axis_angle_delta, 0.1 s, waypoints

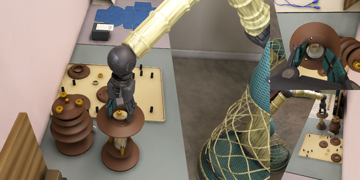R 907 -117 1081, 0 -1 -100, 67 -74 1, 60. Base. Camera 1189 420 1765, -39 -62 -69, -87 49 5

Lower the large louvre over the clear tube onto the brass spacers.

position: -0.1 0.0 -0.2; gripper: 5.1
base: 0.0 0.0 0.0
